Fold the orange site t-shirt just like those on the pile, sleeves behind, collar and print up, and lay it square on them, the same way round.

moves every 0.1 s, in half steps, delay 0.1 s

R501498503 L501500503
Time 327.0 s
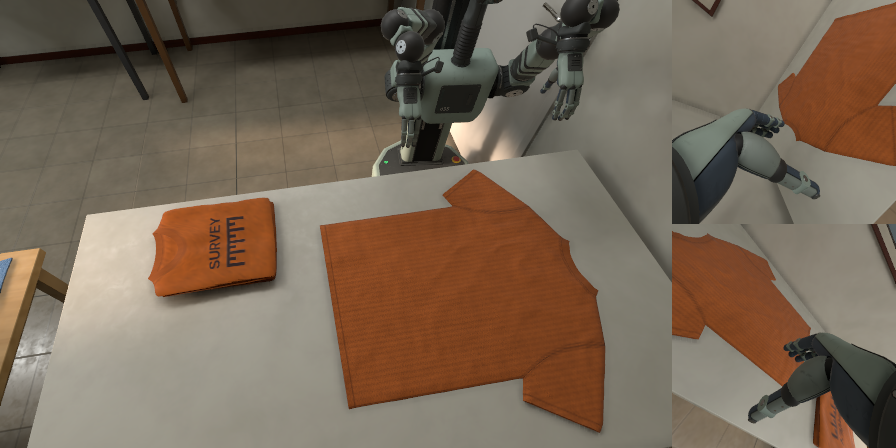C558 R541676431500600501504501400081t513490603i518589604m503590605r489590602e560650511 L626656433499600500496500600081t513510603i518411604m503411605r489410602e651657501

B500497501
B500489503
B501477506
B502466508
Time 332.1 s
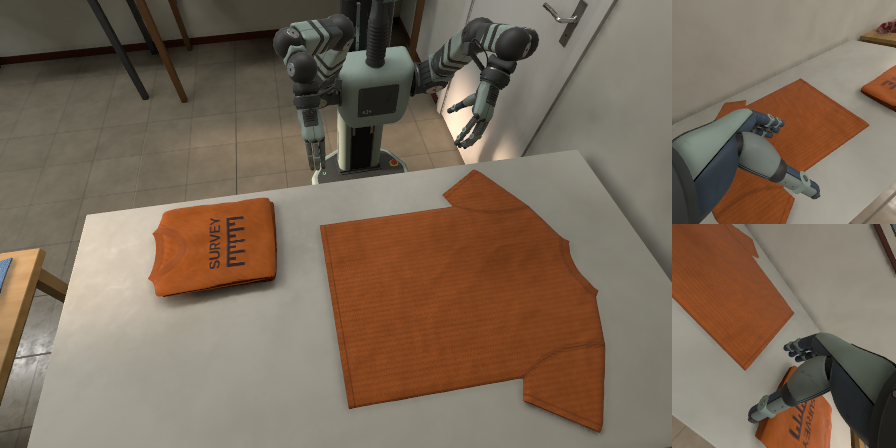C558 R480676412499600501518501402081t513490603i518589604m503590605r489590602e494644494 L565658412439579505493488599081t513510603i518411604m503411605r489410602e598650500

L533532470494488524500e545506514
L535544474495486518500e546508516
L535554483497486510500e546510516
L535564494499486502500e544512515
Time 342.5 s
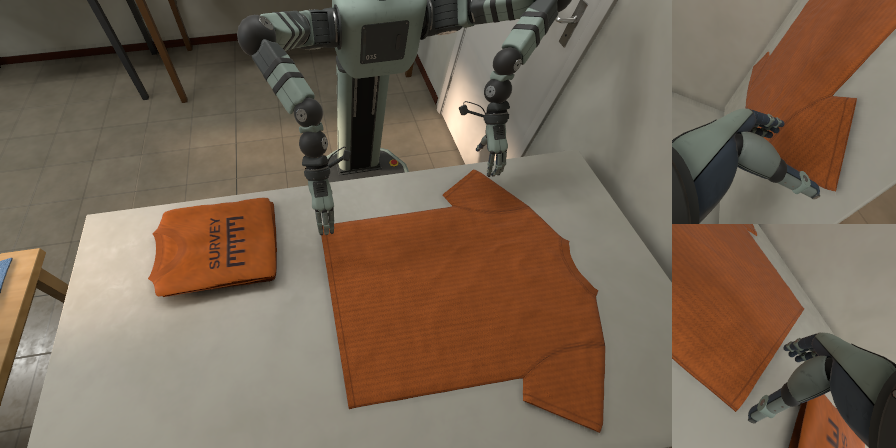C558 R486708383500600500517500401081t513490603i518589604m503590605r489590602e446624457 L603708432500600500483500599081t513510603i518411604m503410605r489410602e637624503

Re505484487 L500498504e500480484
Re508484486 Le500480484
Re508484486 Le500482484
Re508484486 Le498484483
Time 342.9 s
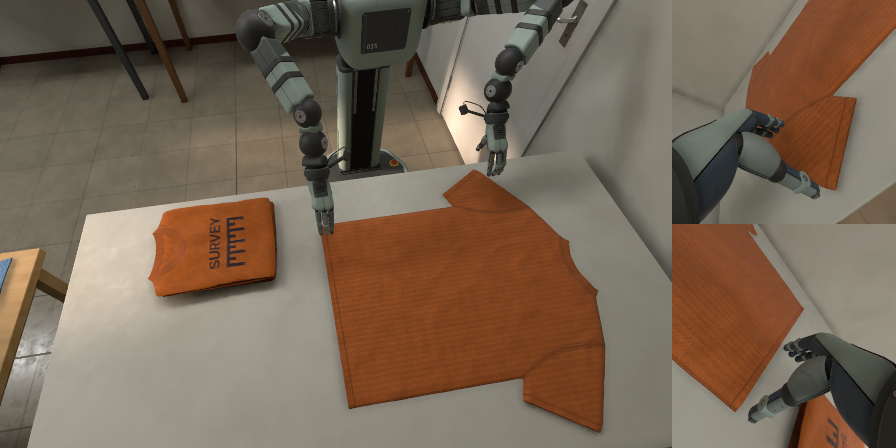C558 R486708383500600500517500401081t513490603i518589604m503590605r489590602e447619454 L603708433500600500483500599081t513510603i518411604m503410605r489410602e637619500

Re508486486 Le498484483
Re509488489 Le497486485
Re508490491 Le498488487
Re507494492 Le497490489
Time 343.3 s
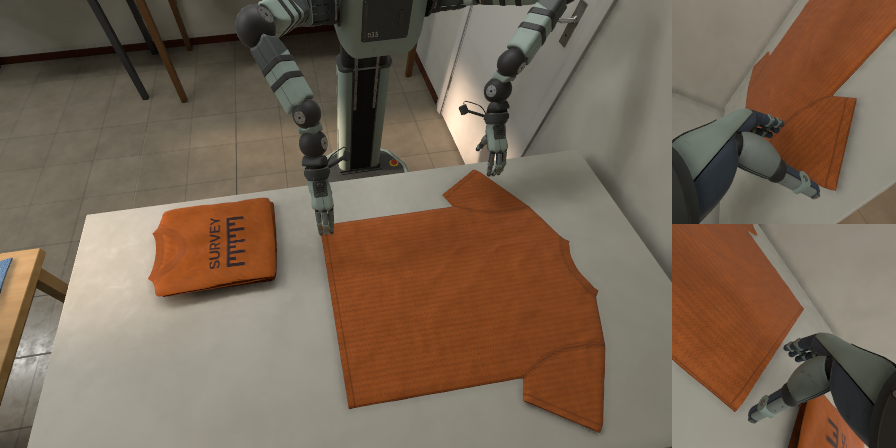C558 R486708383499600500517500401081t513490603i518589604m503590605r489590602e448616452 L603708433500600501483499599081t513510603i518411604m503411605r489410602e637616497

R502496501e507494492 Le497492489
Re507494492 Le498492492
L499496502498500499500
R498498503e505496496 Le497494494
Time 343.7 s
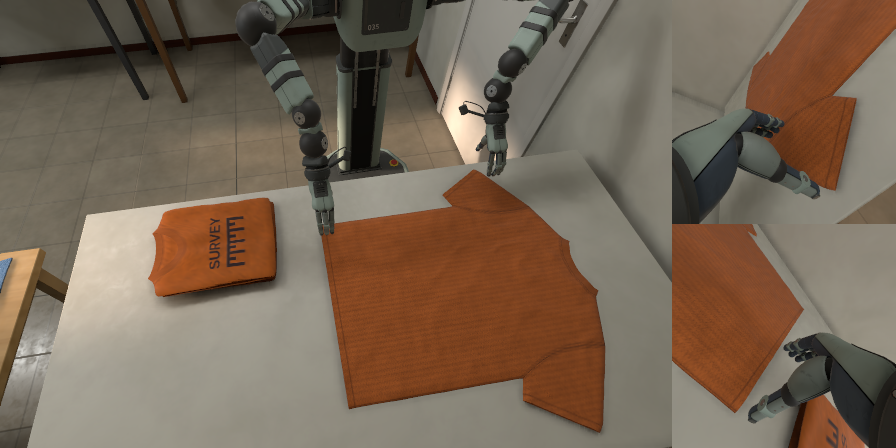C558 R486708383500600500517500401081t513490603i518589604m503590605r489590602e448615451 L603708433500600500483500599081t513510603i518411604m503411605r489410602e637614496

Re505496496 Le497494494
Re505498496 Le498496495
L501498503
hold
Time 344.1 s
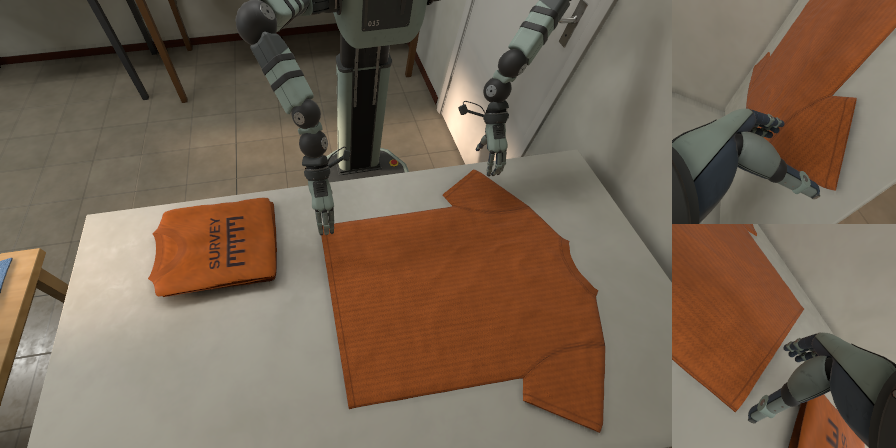C558 R486708383499600500517500401081t513490603i518589604m503590605r489590602e449614451 L603708433500600500483500599081t513510603i518411604m503411605r489410602e637613495

hold
hold
R499500502t500503501i500497501m500497500r500497500 L501500503t500497501i500503501m500503500r500504500
R501504503t500507501i500493501m500493500r500493500 L502504501t500494501i500507501m500507500r500507500
R501510503501500498500t500510501i500490501m500490500r500490500 L502512501t500490501i500510501m500510500r500510500
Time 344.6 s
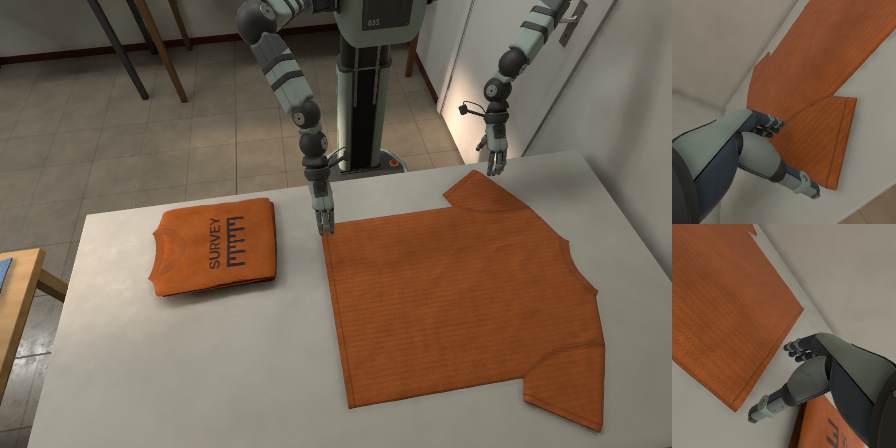C558 R486708383500600500517500401081t513491604i518587605m503588605r490588602e449614451 L604708433500600500483500599081t513509604i518413605m503412605r490412602e637614495

R501516503t500511500i500490500m500489500r500490500 L502516501t500489500i500510500m500511500r500510500
R503522504t500510500i500490500m500489500r500490500 L503522502t500489500i500510500m500511500r500510500
R503524504t500510500i500490500m500489500r500489500 L503524502t500489500i500510500m500511500r500511500
R503526504t500505500i500498500m500499500r500494500 L503526502t500494500i500503500m500502500r500506500
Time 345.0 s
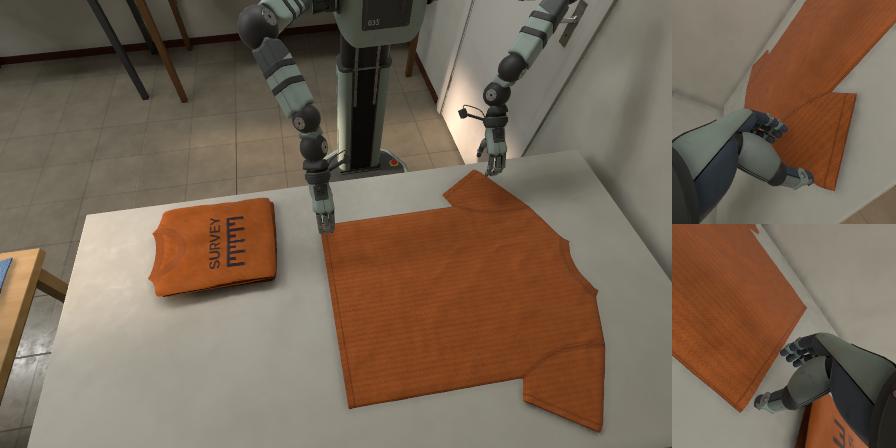C558 R486713384500600500517500401057t513504605i518574606m503574605r490575602e450617450 L604713432500600500483500599057t513496605i518426606m503426605r490425602e637616494

R502528505t501519498i500491499m500495499r500495500 L504528500t501481498i500510499m500505499r500505500
R503528504t500502500i500499500m500497500r500499500 L504530500t500499500i500501500m500502500r500501500
R504530505t500504500i500497500m500497500r500498500 L504528500t500495500i500504500m500503500r500502500
R503528504t499495500i500501500m500498500 L504528500t499506500i500499500m500502500
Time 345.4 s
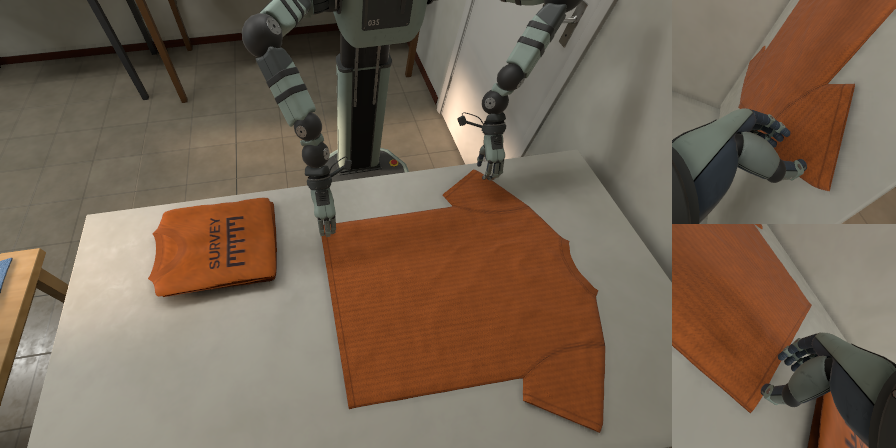C558 R487719384500600500517500401041t513515604i518568605m503569605r490569602e452622448 L605720432500600500483500599040t513485604i518433605m503431605r490431602e636621492

R503524504t500497500m500499500 L503526502m500501500
R502522505 L503522502i500499500
R501518503 L502518501
R501512503 L502512501
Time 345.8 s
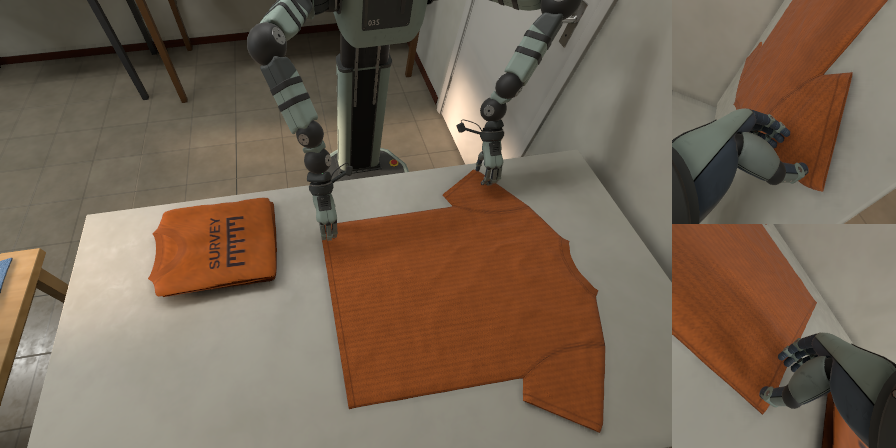C558 R488725384500600500517500401044t513512604i518568605m503568605r490568602e454625448 L606725432500600500483500599044t512489604i518433605m504432605r490432602e635624490

R501506503 L501506503
L499502502
hold
hold
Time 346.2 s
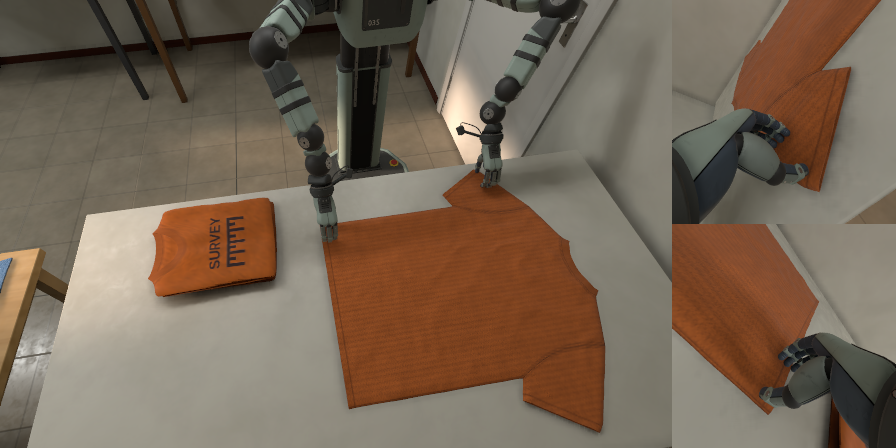C558 R488727384500600500517500401044t513511604i518568605m503568605r490568602e454626448 L606727432500600500483500599044t512489604i518433605m504432605r490432602e635625490

hold
R499500502
R499504502 L501502503
R499506502 L501504503
R498504503 L499506502
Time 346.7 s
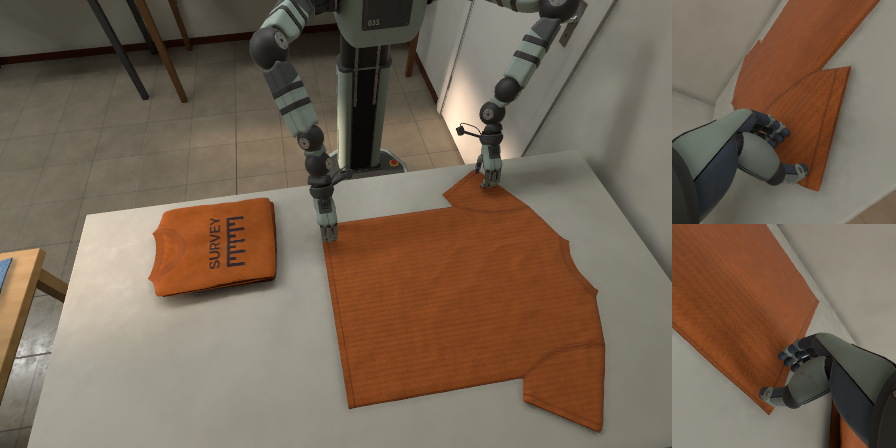C558 R488728384500600500517500401044t513511604i518568605m503568605r490568602e454627447 L606728432500600500483500599044t512489604i518433605m504432605r490432602e635625490

R500504504 L499506502
R501506503 L499506502
R500504500 L499504502
R499504502 L501504503
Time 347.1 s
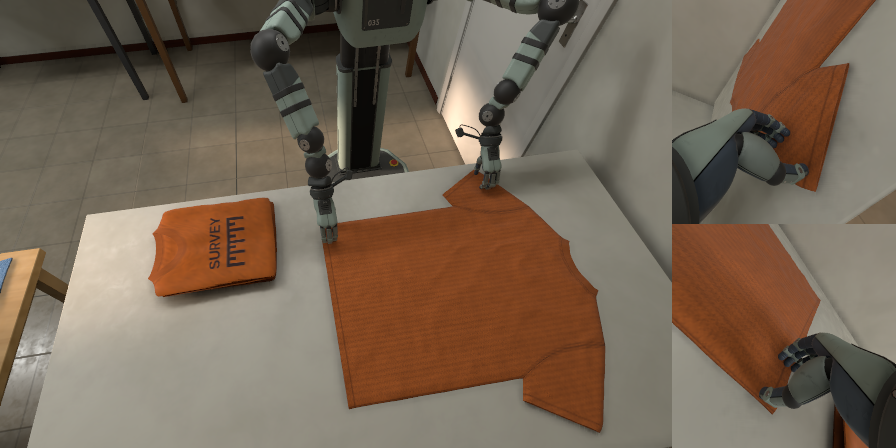C558 R488729384500600500517500401044t513511604i518568605m503568605r490568602e455628447 L606729432500600500483500599044t512489604i518433605m504432605r490432602e635626489

R499506502 L501506503
R499506502 L501506503
R501504503
R502504501 Li500499500m500500501
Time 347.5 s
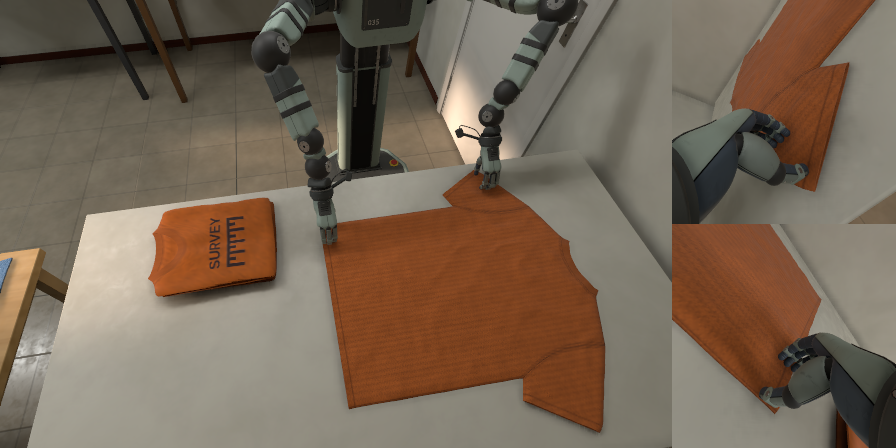C558 R488730385500600500517500401044t513511604i518568605m503568605r490568602e455629447 L606729432500600499483501599044t512489604i518433605m504433605r490432602e634627489

R502506501
R501506503 L500506504m500499501
R499508502 Li500498500
hold
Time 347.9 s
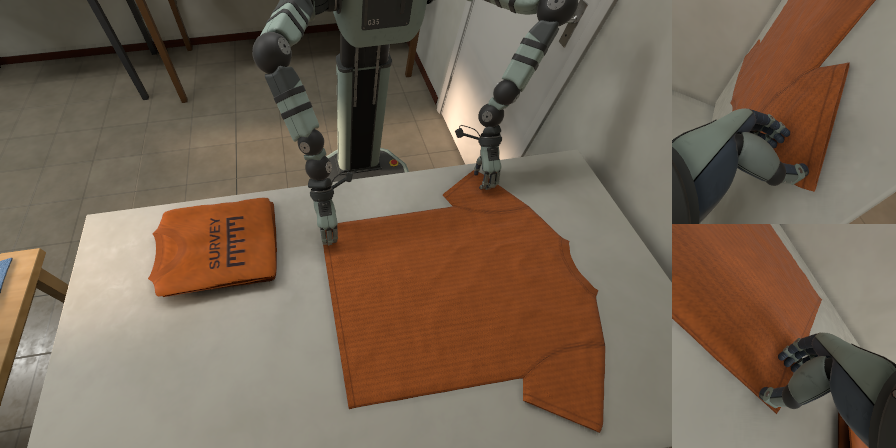C558 R488731384500600500517500401044t512511604i518567605m503567605r490568602e455630447 L606729432500600499483501599044t512489604i518433605m504433605r490432602e634627489

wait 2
R500506504t500502500i500499500r500497500 Lt500498500i500501500r500503500
Rt501511499i500495500m500498500r500494500 Lt501490500i500506500m500503500r500506500
Rt502520497i500489499m500495500 Lt502481497i500510499m500505499
R498506503t502524495i500486498m500493499r500496500 Lt502477495i500513498m500507499r500504500
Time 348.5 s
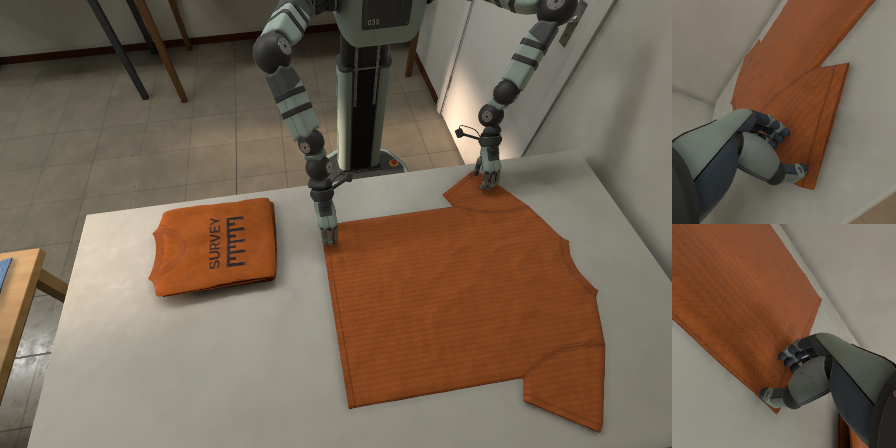C558 R488731384500600500517500401038t513516604i517565605m503566605r490564602e456630447 L606729431500600499483501599037t513484604i518435605m504434605r490436602e634627489

Rt502523493i500485497m500491498r500495500 Lt502479494i500514497m500509499r500505500
Rt500510497i500491498m500493499r500493500 Lt500492498i500508499r500506500
Rt500501500i500496499m500496500r500495500 Lt499501501r500507500
R497506505t499491504i500502501m500501502r500499500 L500504504t499507503i500500501m500501501r500506500
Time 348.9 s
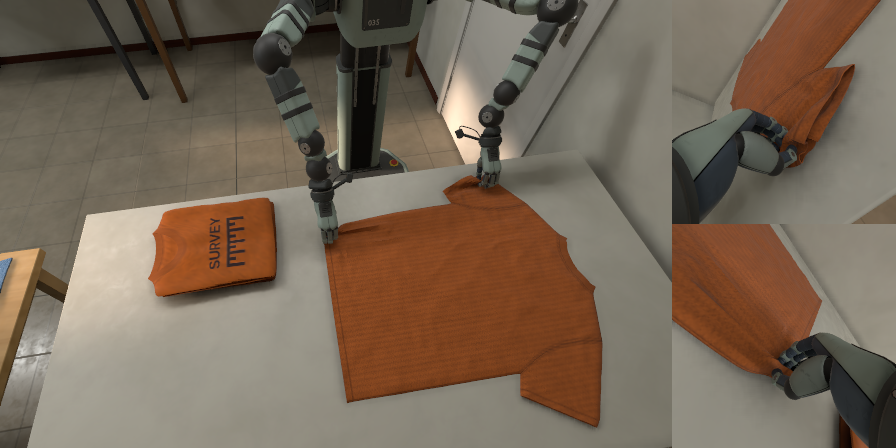C558 R488731384500600500517500401005t515537599i517553603m503557603r490558602e455630447 L606730431500600499483501599006t514464600i518447603m504443603r490442602e634627489

Rt498484505i500507502m500504502r500504500 L500506504t499507503i500499501
Rt498483504i500508502m500505502r500505500 Lt499506502r500503500
Rt499485502i500509502m500505502 Lt499505502i500498501m500500501r500502500
Rt500488501i500507501m500505501 Li500498501
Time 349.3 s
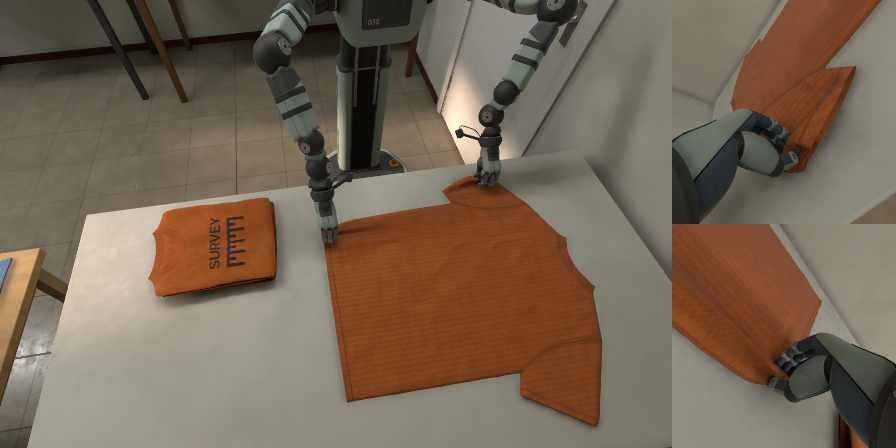C558 R488731384501600499517499401022t513524604i517557605m503559604r490561602e456630447 L606730431500600499483501599013t513471603i518447604m504444604r490447602e634627489

Rt500490501i500506501m500504501 Lt500504501r500501500
Lr500501500
R498508503t500500501i500501500m500501500r500497500 Li500497501
R497506505t501513498i500494499m500497500r500495500 Lt500504501i500496501m500498501r500497500
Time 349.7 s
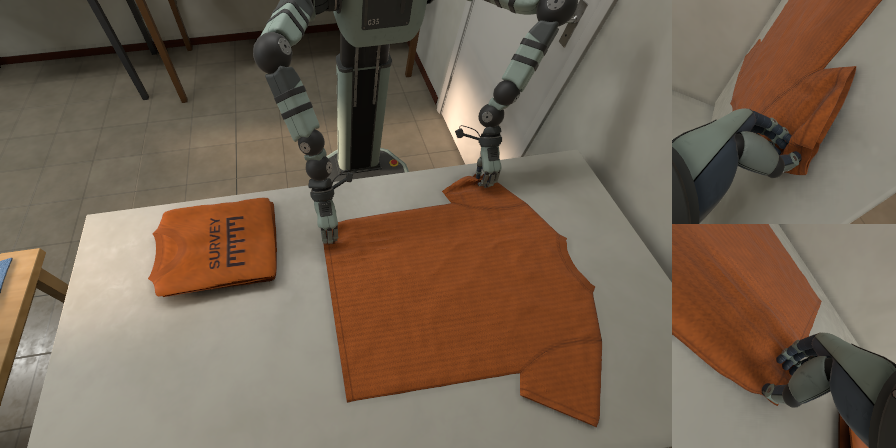C558 R488731384501600500517500401034t512515604i517562605m503562605r490562602e456630447 L606730431500600499483501599015t513473603i518447604m504444604r490449602e634627489

Rt502525493i500487497m500493498r500495500 Lt500506501i500495501m500497501r500493500
Rt504534486i500481494m500490497 L500506504t500507501i500494501r500493500
Rt502522491i500486496m500492498r500497500 Lt500507501i500494501m500496501r500495500
R499504502t500505499i500495499m500497500r500496500 Lt500506501i500494501
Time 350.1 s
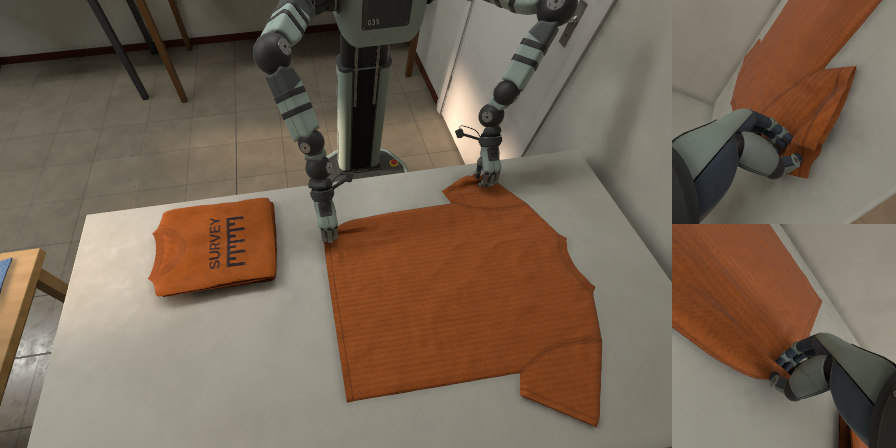C558 R488731384500600500517500401002t514538599i518551603m503554603r490556602e456630447 L606729431500600499483501599021t513477604i517445605m504443604r490442602e634627489

R498504503t500500502i500497500m500498501r500496500 Li500494501m500497501
R498506503t499497502i500499500m500499501r500496500 L500506504t500504501
Rt499496502i500499501r500497500 Lm499498502
Rt499496502i500500501m500500501r500497500 Li501496501
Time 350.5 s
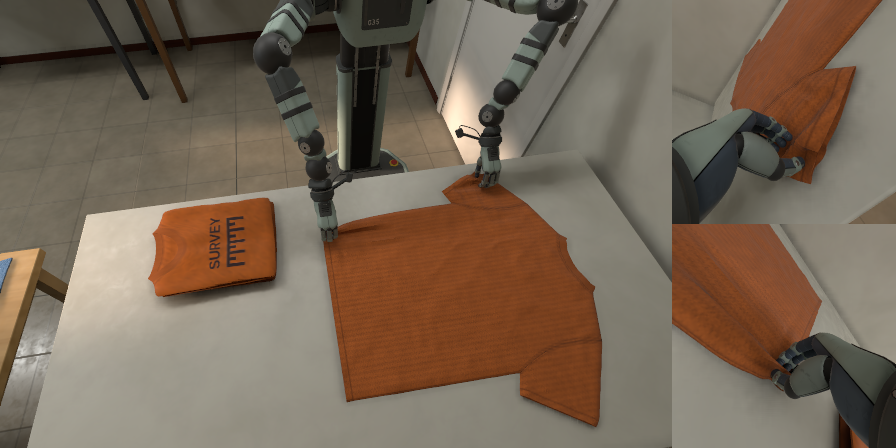C558 R488731384500600499517499401005t514534602i518550604m503552604r490551602e456630447 L606729431500600499483501599028t513481605i517441605m503441605r490441602e634627489

Rt499496502i500501501r500499500 Lt500499500i500499500m500499500r500502500
Rt499494502i500504501m500502501r500502500 L500506504t501488498i500505499m500502499r500505500
Rt499491501i500506501m500504501r500506500 Lt502479494i500511497m500505498r500505500
Rt499491501i500506501r500506500 Lt502475491i500514496m500507498
Rt500491501i500506501m500504501 Lt501484494i500510498r500503500
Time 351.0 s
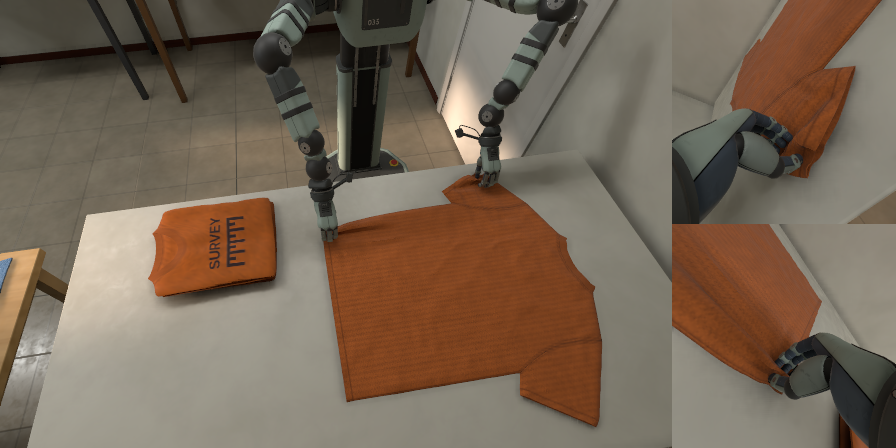C558 R488731384500600500517499401012t513528603i518552604m503554604r490554602e456630447 L606730432500600500483500599009t514467602i518447604m503445604r490445602e634627489

Rt500492502i500506502m500504502 Lt500497500i500503500m500502501r500503500
Rt500493502m500504502r500501500 L499504502t500502501i500501500m500500501
Rt500493501i500505501 L499506502t499503502i500500501r500503500
R495508504t500495501 Lt499504502m500500501r500503500
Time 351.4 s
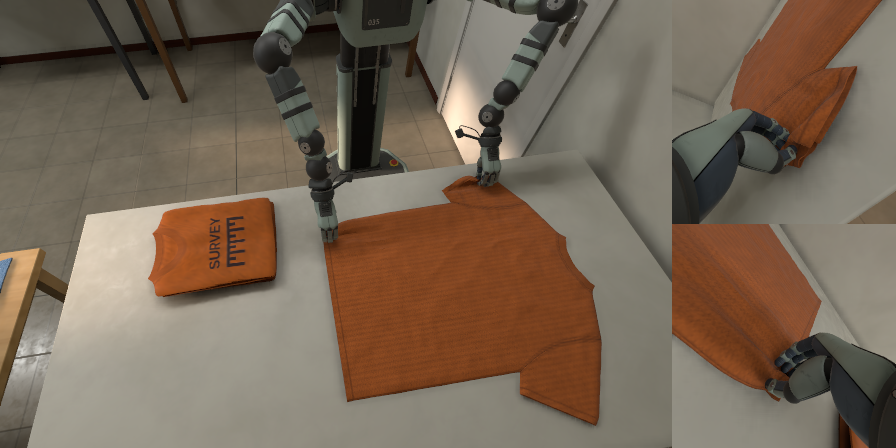C558 R488731384501600499517499401022t512522604i517556606m503556605r490557602e456630447 L606730432500600499483501599003t514464601i518450603m503448604r490449602e634627489

Lt499504502i500498501
Rt500501500i500499500m500501500r500497500 Lt500504501m500499501r500501500
Rt501511498i500494499m500497499r500494500 L500508504t500505501i500497501m500498501r500498500
R498506503t502521494i500488497m500494498 L500506504t499507501i500496501r500495500
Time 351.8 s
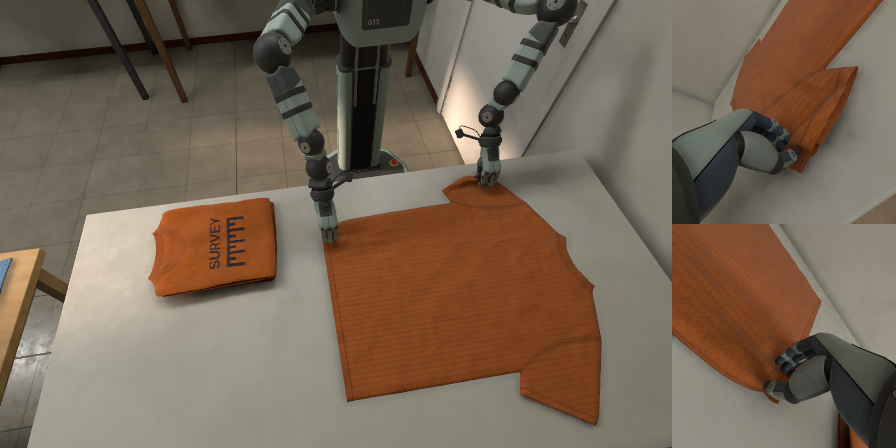C558 R488731384500600500517500401021t513522604i517556605m504557605r490554602e456630447 L606730431500600499483501599007t513469603i518450604m503448604r490450602e634627489

R498506503t503527489i500485495m500492497 Lt499507502i500495502m500497502r500495500
Rt504528485i499483493m500490496r500498500 Lt500503501i500497501m500498501r500499500
R498504503t502520490i499487495m500493498r500498500 Lt500496499i500501500m500500501r500504500
R498506503t502517492i500488496r500498500 Lt501488497i500504499m500502500
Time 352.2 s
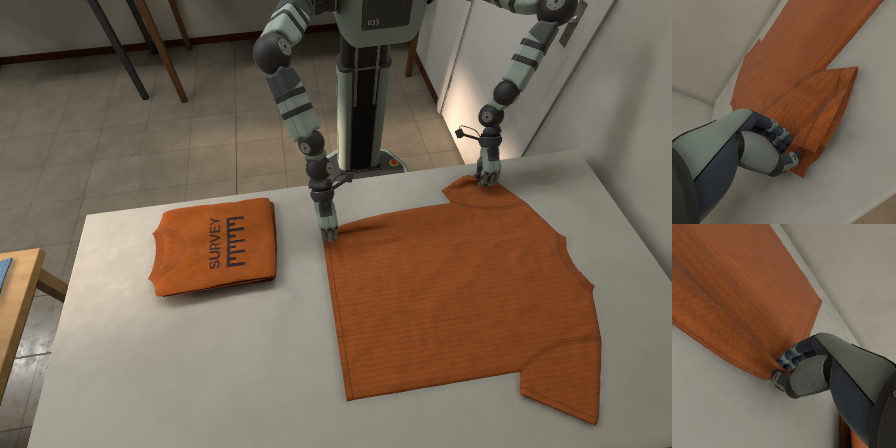C558 R488731384501600500517500401001t513537601i516549603m503550603r490550602e456630447 L606729431500600499483501599011t513472604i517449604m503447604r490448602e634627489

Rt502515493m500495499r500498500 L500506504t501486495i500506498m500503499
Rt501511495i500490497m500495499r500497500 Lt501491497r500502500
Rt500506498i499493498m500497500r500497500 Lt500496499i500503499m500501500r500502500
Rt500507498i499493498m501496500r500497500 L500506504t501490496i500506498m500503499
Rt500507498 Lt502484493i499510497m500505499
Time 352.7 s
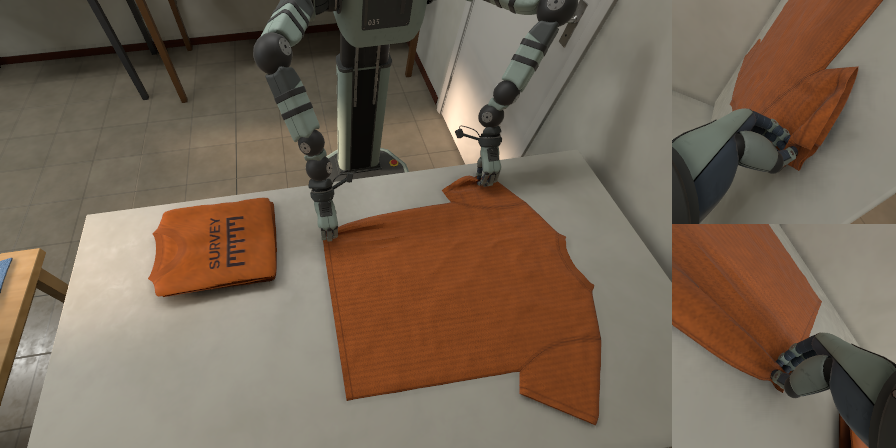C558 R488731384501600500517499401001t514536602i517549604m503549604r489547603e456630447 L606730431500600499483501599002t513464602i518451604m503450604r490452602e634627489

Rt501515493i500488496m500494498r500498499 Lt504475485i499516493m501508497
Rt502520490i500486494m500493497r500498499 Lt504471482i499519492m501508497r500501500
Rt504528483i499480491m500490496 Lt505471481i500520491m500508497
Rt504530481i498479490m501490495r500498500 Lt505470481r500502500
R497506505 Lt505470480i500522490m500508496
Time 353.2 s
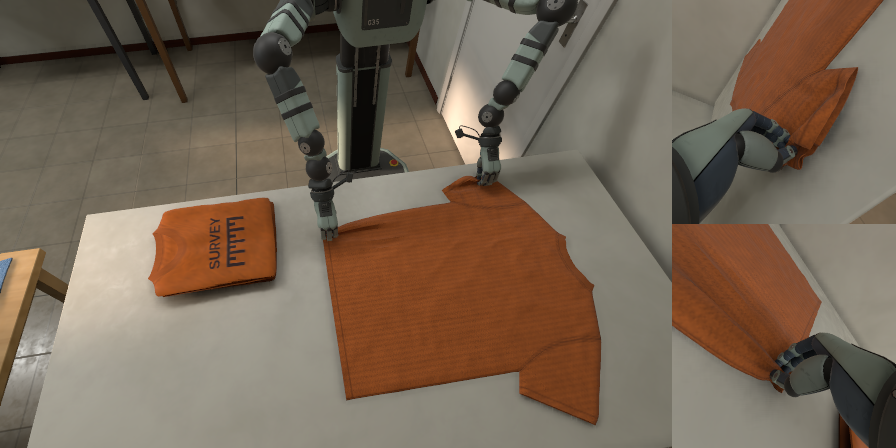C558 R488731384501600499517499401000t514536602i518549605m503548604r489546603e456630447 L606730431500600499483501599000t512463602i515450604m503453603r490454602e634627489

Rt504531480i499478489m501489495r500497500 Lm501508496r500502500
Lt506469480
R495508504i499477489 Lm501509496
Rm501488495 Lr500501500
L500506504i500523489
Rm500488494 Lt505469479
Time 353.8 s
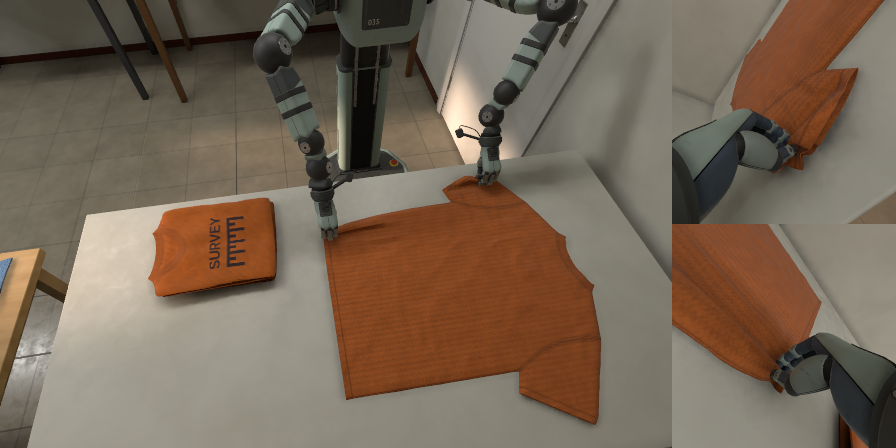C558 R488731384501600499517499402000t514536602i517548605m505548605r489544603e456630447 L606729432500600499483501599000t513463602i517450605m504453604r490455603e634627489

Rt504532479i499476488r500498499
Lr500501500
hold
Rm502488494
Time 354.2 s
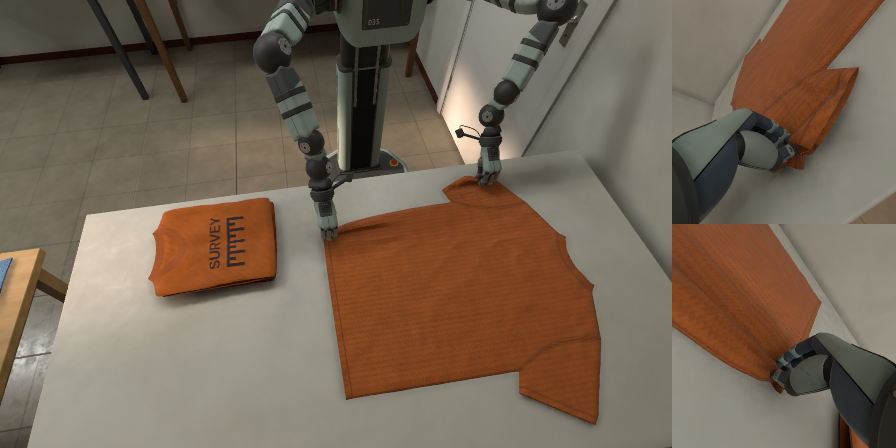C558 R488731384501600499517499401000t514536602i518548605m502547605r489543602e455630447 L606729432500600499483501599000t514463602i517451605m504453604r490456603e634627489

hold
hold
hold
R498502508502502501500 L499498506
R496494511 L497492510503502499500
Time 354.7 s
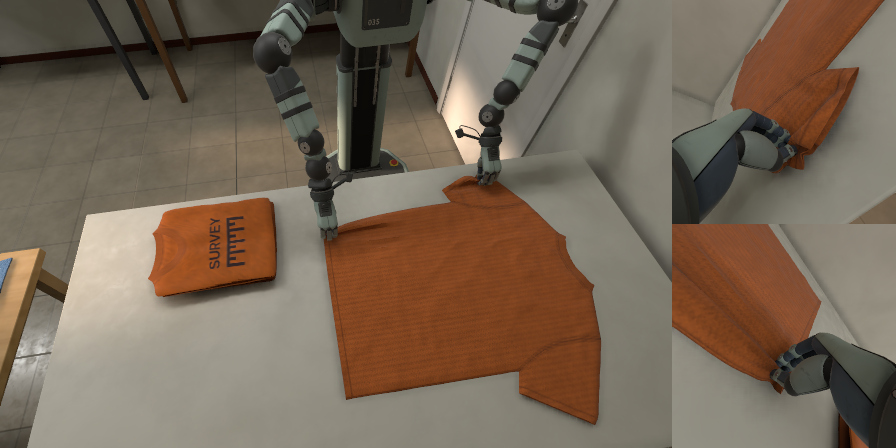C558 R488731384500600500517500401000t514536602i518548605m504548605r489543602e455630447 L606729432500600500483500599000t514463602i517450605m504453604r490456603e634626489

R496488516502500501500 L497486514
R495482520 L495482520m500509496
R495480525 L494480527
R493482528 L495482529t505468479
